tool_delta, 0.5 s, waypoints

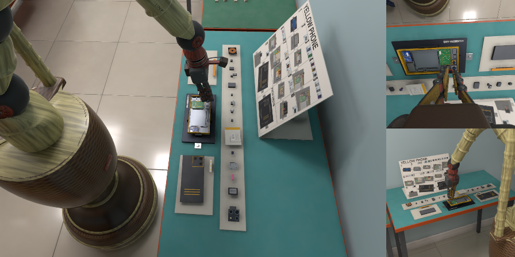R 28 766 586, 19 98 -1, 7 -1 100, 11. Base. Camera 835, -3 86 50, 100 3 0

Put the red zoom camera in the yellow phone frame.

R499492511500498499496 B500500500
